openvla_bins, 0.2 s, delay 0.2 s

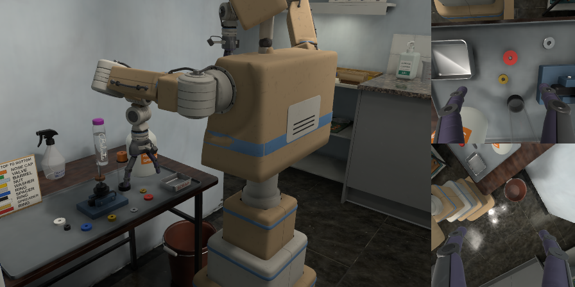R 49 -281 1439, -2 94 35, -21 -35 91, 126, tips 0 -74 146, 0 74 147. L -266 120 1300, -2 94 35, -64 26 -72, 126, tips 0 74 146, 0 -74 147. Base. Camera 645, 2 -94 -35

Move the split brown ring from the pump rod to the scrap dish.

128 128 128 128 128 128 255 128 128 128 128 128 128 127 111 120 127 127 129 215 128 123 128 128 133 128 128 128 128
